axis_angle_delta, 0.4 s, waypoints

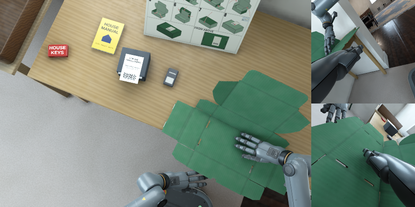R 509 -155 752, 2 -4 -100, 13 99 -4, 29, tips 58 103 74, 33 142 97, 6 155 99, -22 142 99. L 284 89 686, 9 -20 -98, -43 88 -22, 28, tips 58 -103 74, 33 -143 96, 6 -153 101, -22 -144 97. Base. Camera 379 252 1888, 15 6 -99, 37 -93 0

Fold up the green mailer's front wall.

right position: -0.4 -1.1 -1.7; rotation: -0.90 0.42 -0.13 5.8; gripper: 1.5; thumb: 0.1 0.0 0.0; index: -0.1 -0.8 0.8; middle: 0.0 -2.8 2.3; ring: 0.1 -0.5 0.5
left position: -0.1 -0.4 6.1; rotation: 0.66 0.36 0.66 6.2; gripper: 2.8; thumb: 0.1 0.0 0.0; index: 0.0 0.0 0.0; middle: 0.0 0.0 0.0; ring: 0.0 0.0 0.0
base: 0.0 0.0 0.1
